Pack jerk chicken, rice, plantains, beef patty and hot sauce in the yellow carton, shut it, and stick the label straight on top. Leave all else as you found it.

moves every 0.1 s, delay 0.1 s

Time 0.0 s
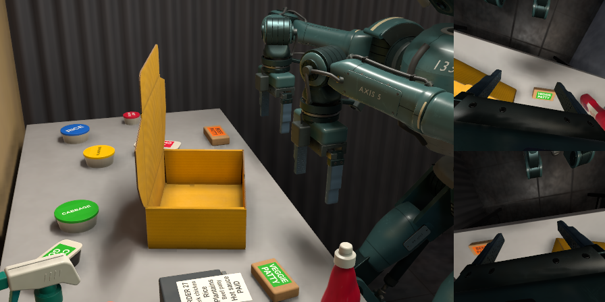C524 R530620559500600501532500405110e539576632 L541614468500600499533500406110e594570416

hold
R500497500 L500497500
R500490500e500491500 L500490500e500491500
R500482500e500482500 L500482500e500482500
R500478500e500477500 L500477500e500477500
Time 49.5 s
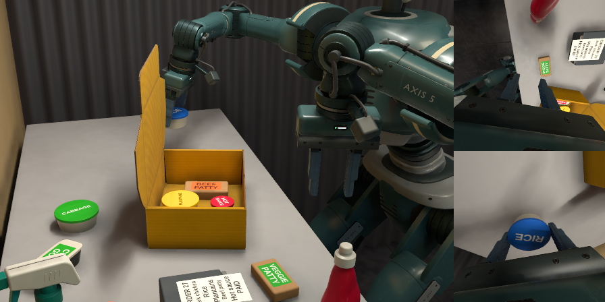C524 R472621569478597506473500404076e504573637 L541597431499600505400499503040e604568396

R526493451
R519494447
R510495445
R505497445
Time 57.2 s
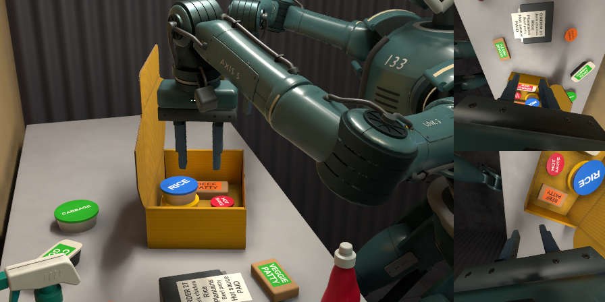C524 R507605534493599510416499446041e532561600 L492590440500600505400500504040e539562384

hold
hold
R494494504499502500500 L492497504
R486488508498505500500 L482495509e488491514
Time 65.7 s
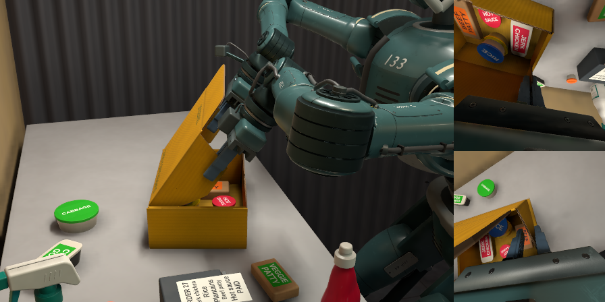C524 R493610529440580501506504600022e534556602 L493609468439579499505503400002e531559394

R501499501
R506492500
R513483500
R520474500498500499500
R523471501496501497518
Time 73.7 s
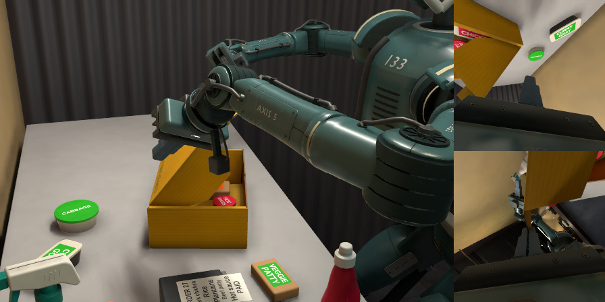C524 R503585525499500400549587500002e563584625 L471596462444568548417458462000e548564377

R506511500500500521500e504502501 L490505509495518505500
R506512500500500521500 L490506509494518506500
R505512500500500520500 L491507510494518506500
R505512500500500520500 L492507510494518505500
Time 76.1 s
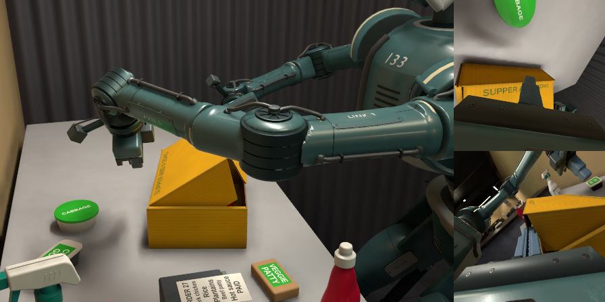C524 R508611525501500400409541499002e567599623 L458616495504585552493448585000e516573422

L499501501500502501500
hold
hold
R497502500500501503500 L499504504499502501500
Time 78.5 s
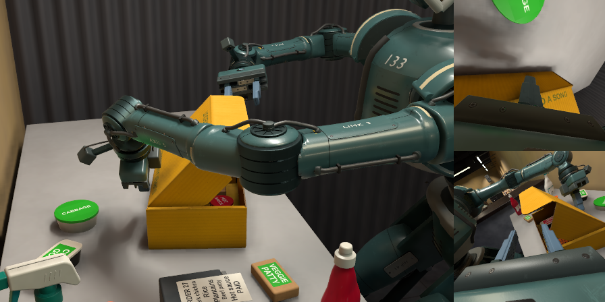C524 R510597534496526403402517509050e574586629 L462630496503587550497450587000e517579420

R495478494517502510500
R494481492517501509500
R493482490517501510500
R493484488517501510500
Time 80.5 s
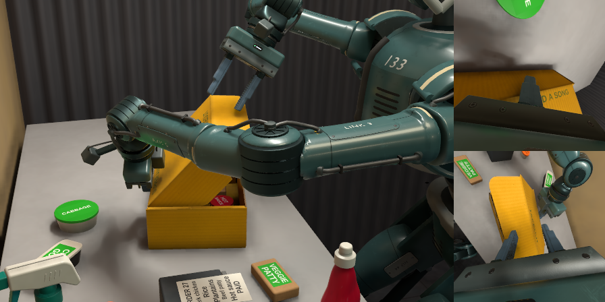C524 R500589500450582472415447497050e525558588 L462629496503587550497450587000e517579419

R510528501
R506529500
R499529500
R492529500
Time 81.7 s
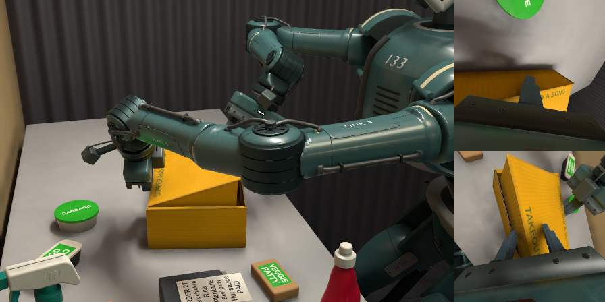C524 R502618500450582472415447496052e524575590 L462629496503587550497450587000e517579419

hold
R499501499500501496516
R501502498500501492500
R504503497500500488500
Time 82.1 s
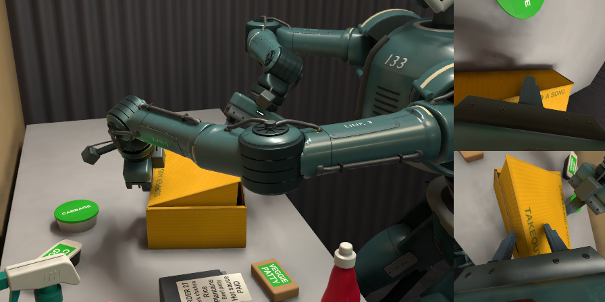C524 R502619499454584473413451497067e524575589 L462629496503587550497450587000e517579419

R508503497501500484500
R508505498501500482500
R508509498500499482500 L499499500
R507513499500499485500 L495491500
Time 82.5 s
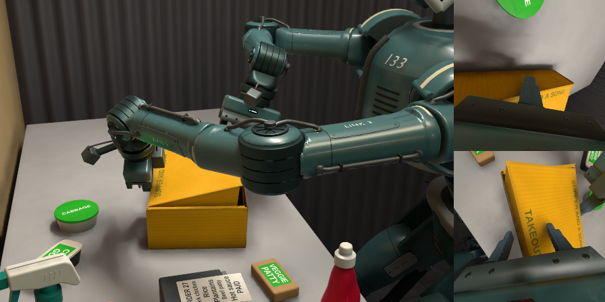C524 R505620499475593473404473497069e523575588 L462629496503587550497450587000e517579419

R505516500500500487500e499505497 L491482500
R503515500501500489500e499505498 L488472498500501500500
R501511500500500492500 L488468495498502501536
R501497500500500495500 L497473488494506504500
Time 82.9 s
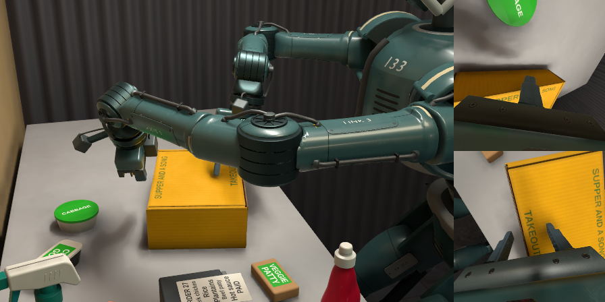C524 R506626499489596474401488497068e523578587 L458619495503587549498451587000e516574423

R500486501 L509489479490510507500
R494476504501501499500 L513496474488512508500
R487476510501504499460 L513496476488513508500
R473483521502509497460 L512497479488513508500e505484487
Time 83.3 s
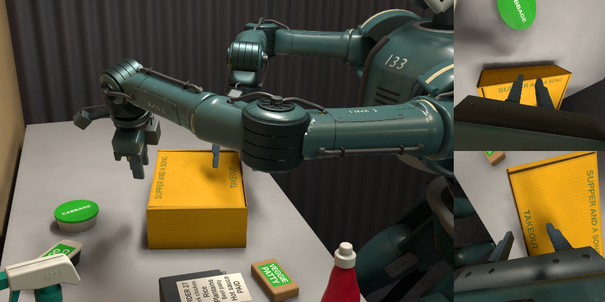C524 R504618500491596475400491499064e523574587 L462615486501594535517465592035e518569417

R461492531503514495460 L511498479488513508500e505485488
R455496535504516494460 L511499480488513508500
R457498533504516494460 L511499481488513508500
R466499527503512496463 L511499481488513508500
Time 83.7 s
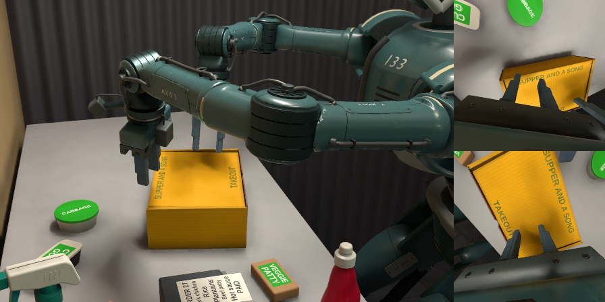C524 R486616515495598481402499522024e524572590 L467615477493598517539487591036e520563412

R477499519502508498500 L510499482488512508500
R488499510501504499500 L510500482488512508500
L510500483488513508500
L510501483488513507500
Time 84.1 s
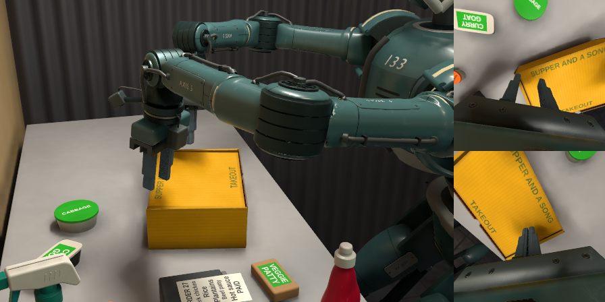C524 R481615519496598483404501527000e524572590 L471614471484599503554506584036e523560407

L510502483488513507500
L510502483488513508500
L510503483488513508500e508491489
L510502482488512508500
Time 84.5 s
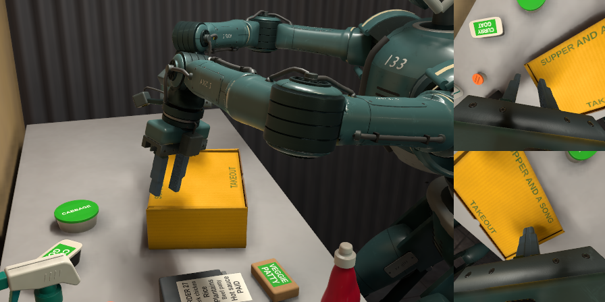C524 R481615519495598483404500527000e524572590 L475615464472596490566526570036e526557403

L510503482488512508500
L511504482488513508500
L511505482488513508500
L512505480488512508500
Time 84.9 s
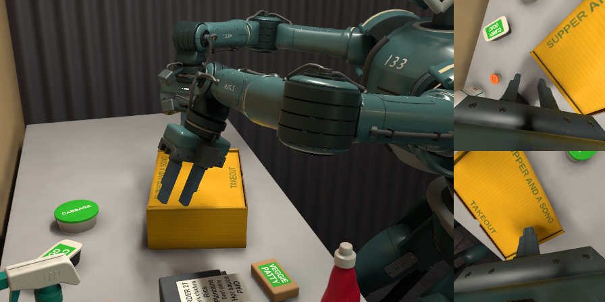C524 R481615519495598483404500527000e524572590 L479617456458589480573546551036e529555398

L512505480489511507500
R499500500 L511505483491509505500
L508504487494506504500
L504502493497504502500
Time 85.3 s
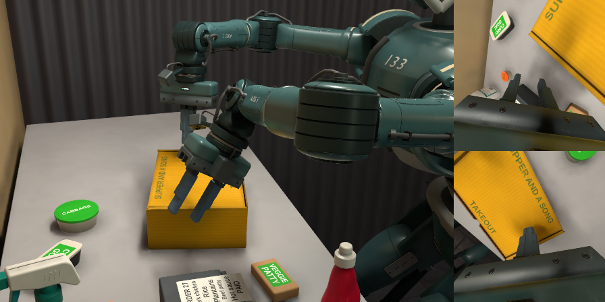C524 R481615519495598483404500527000e524572590 L484618449448582475574558534036e533555393

hold
hold
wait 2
B500500501
B496499510
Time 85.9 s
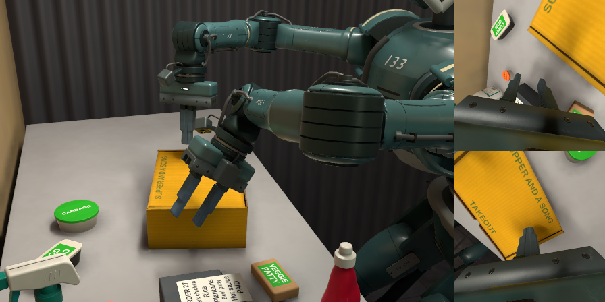C524 R481615519495598483404500527000e524572590 L484619448447581475574558533036e534556392

B488497526
B480495544
L502499500 B474494557
L501500500 B471493565
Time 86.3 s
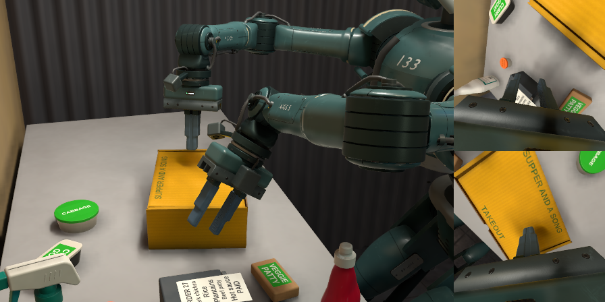C524 R486615507497598482401500516000e521572582 L497619437450581470570558541036e553555387

B470493566
B473493560
B478495549
B487497531
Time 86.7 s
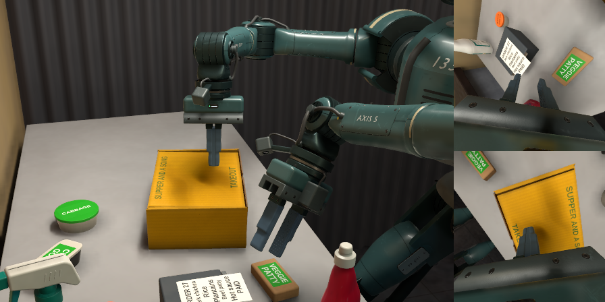C524 R498615489500598482400500499000e519572569 L521619422456581462562558552036e584556382

B495499513
hold
hold
hold
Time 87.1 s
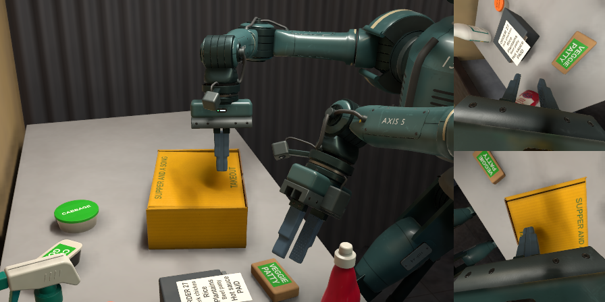C524 R499615487501598482400500496000e519572568 L523619421457581460561558554036e588556382

hold
R499500501
R491499503 L498500501498501502500
R481498507 L497500502496502504500
R468497512 L495500502492504506500
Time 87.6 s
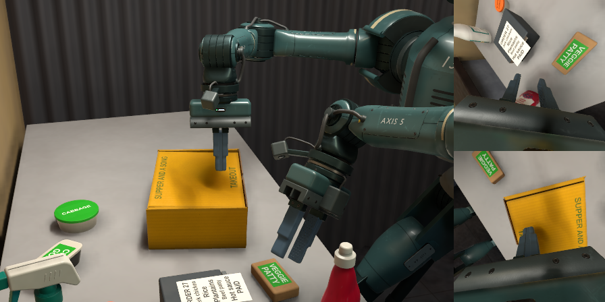C524 R497615488501598482400500496000e519572568 L523619421455580459560560552036e587556382

R458496516 L494499502490506508500
R453495517 L494499502488506509500
R453495517 L493499502488506510500
R462496514501500501500 L493499503488506510500
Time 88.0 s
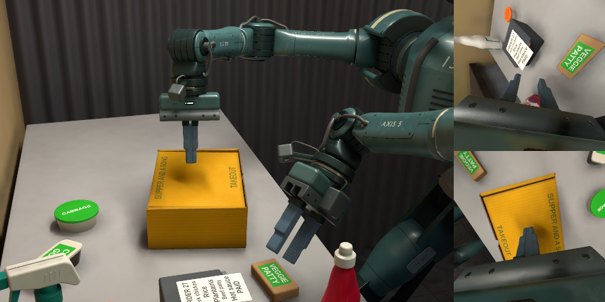C524 R480613494501598482400501496000e518571565 L521618422444567452556574538036e583556385

R473498510 L494499503488507510500
R487499505 L494498503488507509500
L494498504489506509500
R500500500 L494498503491504507500
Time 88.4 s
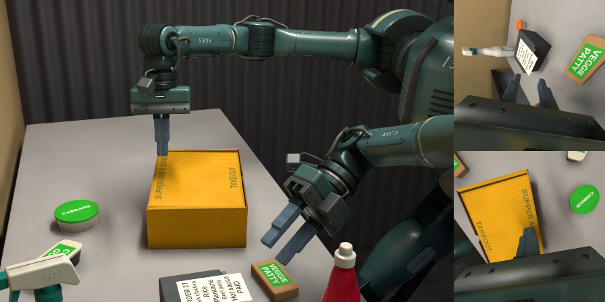C524 R470612497501599483400500496000e518570563 L518617423431550448548586519036e578557389

L496499502494503505500
L498500501497502503500
hold
hold
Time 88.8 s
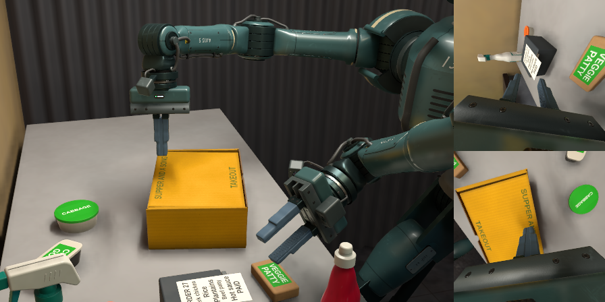C524 R470612498501599483400500496000e518570563 L516617424426541447542590510036e576557390

L500500500
L499501500
L496506497
L493512494
L489517491
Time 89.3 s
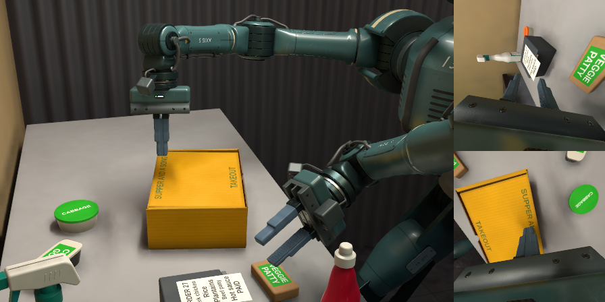C524 R470612498500599483400500496000e518570563 L515620423426541447542590511036e576559390

L486519490500499500490
L486517490
L487512491
L488508492
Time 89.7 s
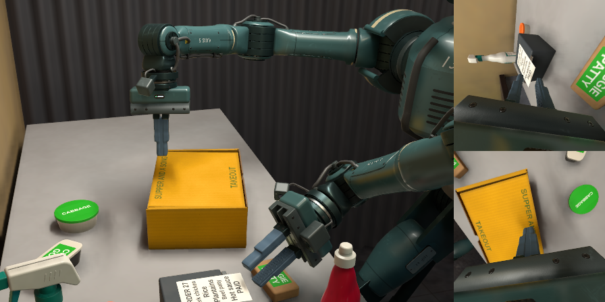C524 R470612498501599483400500496000e518570563 L509626419426541446542590511026e575562390

L489506492
L493504495
L498501498
hold
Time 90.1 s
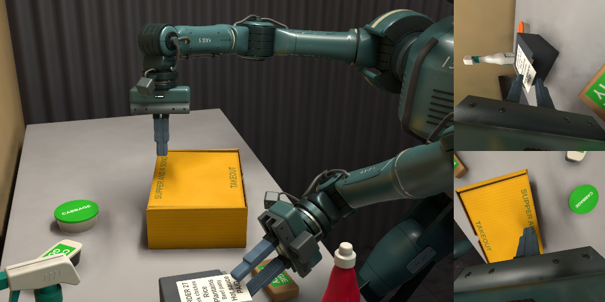C524 R470612498501599483400500496000e518570563 L506628416426541446542590511026e575563390

L500500500500501500474
L500500500
hold
hold
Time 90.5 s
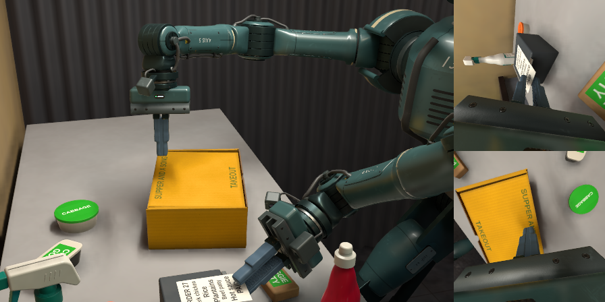C524 R470612498501599483400500496000e518570563 L506628416426541447542590510006e575563390

hold
hold
L501505500
L501499500500500497500
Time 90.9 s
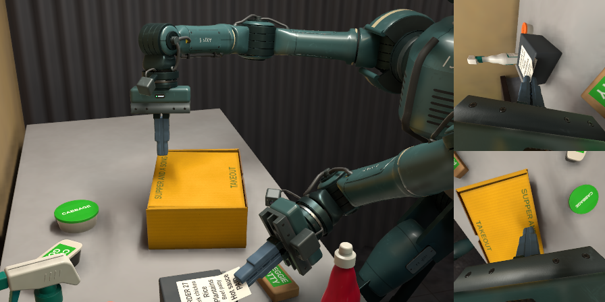C524 R470612498500599483400500496000e518570563 L506626416425539447540591510002e575563390

L501489500
L504476501
L506463504
L503463516
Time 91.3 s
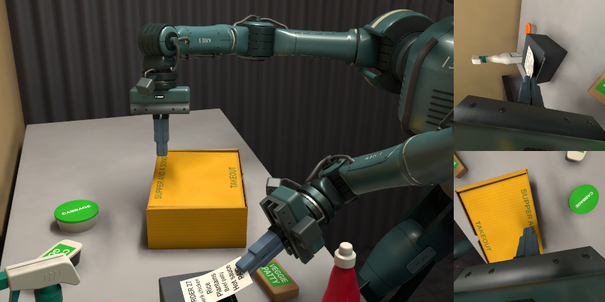C524 R470612498501599483400500496000e518570563 L508617417426541447542590510000e578557389

L499470529
L495479543500502500500
L493485551500504500500
L490490555500505500500
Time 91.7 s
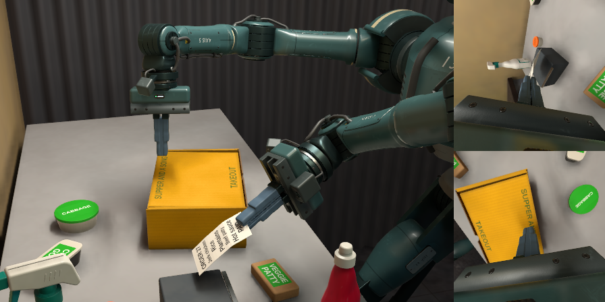C524 R470612497501599483400500496000e518570563 L506607436424542450543590509000e571552398

L487493556499505501500e473495541
L485496555500506501500e477489546
L484497555500506500500e480491548
L483498556500506500500
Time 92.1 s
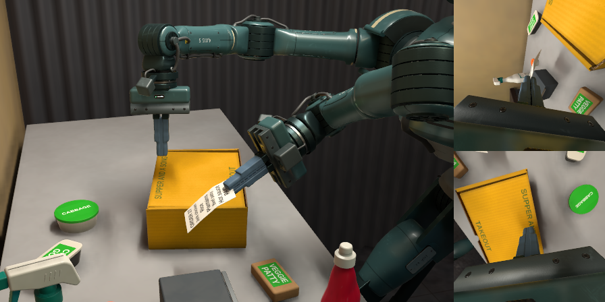C524 R470612497500599483400500496000e518570563 L500605456421541455543590506000e561548416

L484500556500506500500
L486500556500506500500
L488501556500505500500
L489501556
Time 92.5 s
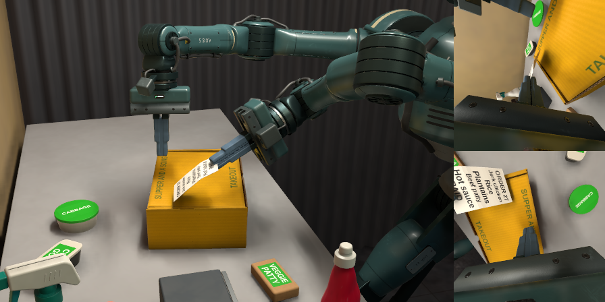C524 R470612497500599483400500496000e518570563 L494605480418541461544590503000e555551435

L491502553500502500500
L494503540
L496504527
L498503513
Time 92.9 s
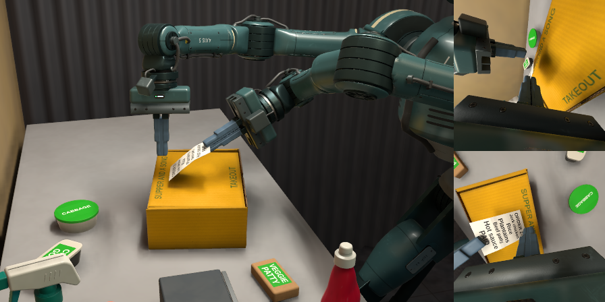C524 R470612498500599483400500496000e518570563 L491606497418542462544590502000e553556450

hold
L500500500
hold
R501501500 L500501500
R505505500 L504507500
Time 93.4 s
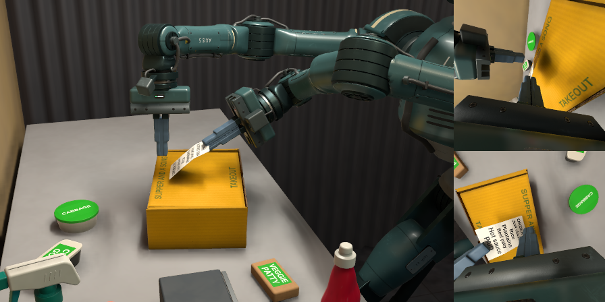C524 R470612497501599483400500496000e518570563 L491607498417541462544590502000e553556451

R509510500 L508515500
R513514500 L509521501
R515515500 L509524500
R513516500 L507522500
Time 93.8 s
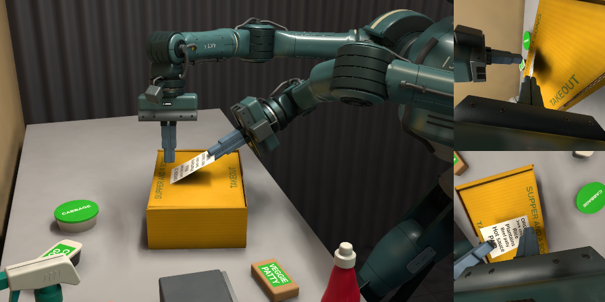C524 R475617497500599483400500496000e519573567 L494614499417541462544590502000e553560452

R510516500 L504518500
R505514500 L501510500
R502511500
R500510500
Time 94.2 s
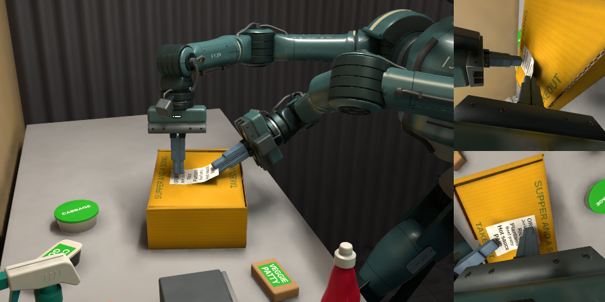C524 R478623497500599483400500496000e519576569 L496619498417541462544590502000e552563453

R500509500 L500499500500500500510
hold
L500498500
hold
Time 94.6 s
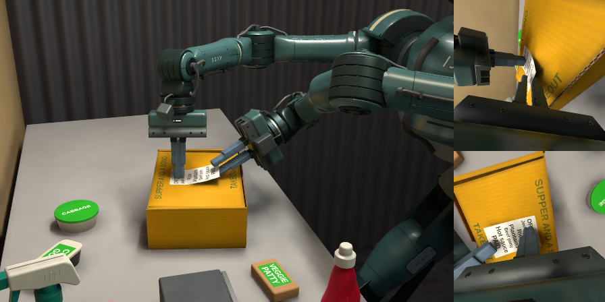C524 R478624497500598483400499496000e519576569 L496619499417541462544590502010e552563453

L500499500
L506498502
L512494504500500500540
L516489497
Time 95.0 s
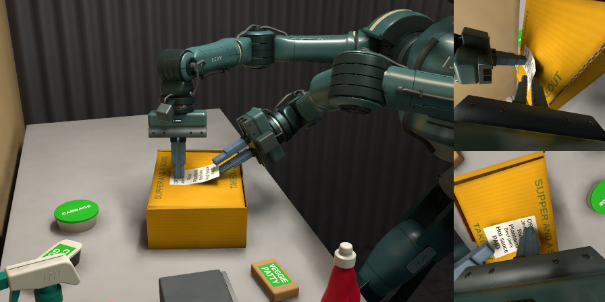C524 R478624497500598483400499496000e519576569 L499617499417541462544590502014e553561453

L516484485
R502499500 L513481471
R505493501 L510481463
R514491501 L509481459e509470465
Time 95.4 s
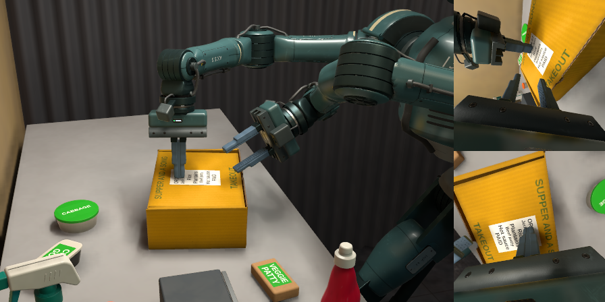C524 R479624498501599483400500496000e519576569 L504610489417541462544590502046e554554443

R521494501 L509481461e512469469
R520502501 L507486470e511477475
R514507500 L504491479
R507509500 L501495490
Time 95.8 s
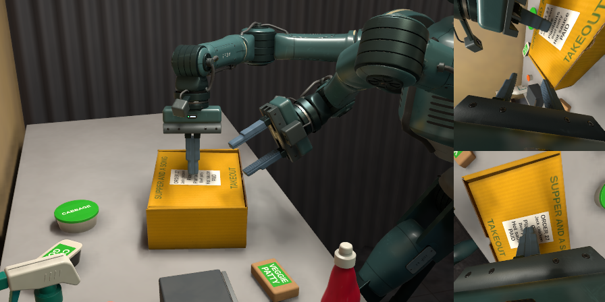C524 R486623498500599483400500496000e520576573 L507604477417541462543590501050e558545432

R502508500 L500498497
R500500501
R503492500
R512491500
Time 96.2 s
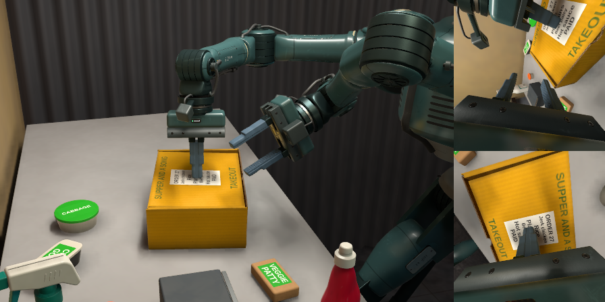C524 R487624498501599483400500496000e520576574 L507604476417541462544590502050e558544431

R521495501
R520502501
R514507500
R506509500
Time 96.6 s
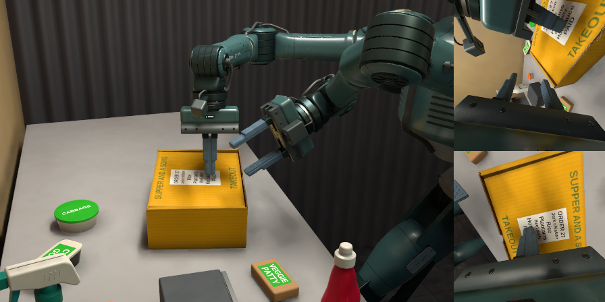C524 R495624498500599483400500496000e521577577 L507604476417541462543590502050e558544431

R502508501
R500497501
R500485502500499500540
R501473509500499500540
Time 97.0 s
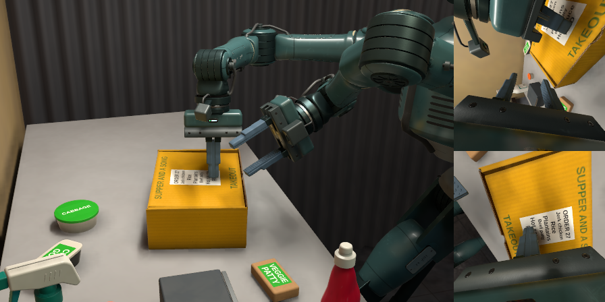C524 R495622499500599483400500496002e521576577 L507604476417541462543590502050e558544431

R504467518500500500540
R506465529500500500539
R507466537
R507468541e516487533
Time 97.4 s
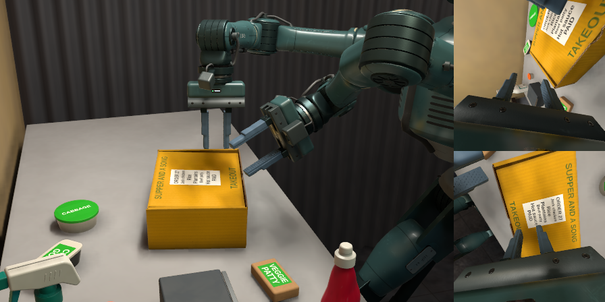C524 R497609509500599483400500496038e524571586 L507604476417541462543590502050e558544431

R506470539e517487531
R505476531
R504483521
R502492510
